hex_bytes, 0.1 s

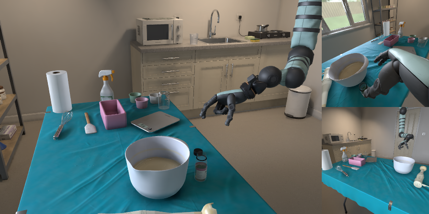R 191 388 850, -47 73 -49, -73 0 69, 85, tips 15 -3 124, 25 97 126, 5 97 125, -11 40 66, -27 38 60. Base. Camera 606, 0 38 93, 100 1 0

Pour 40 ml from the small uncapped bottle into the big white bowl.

7FF7FA7FC8008008001DB800800800800800800800800800800800800800800800800800800
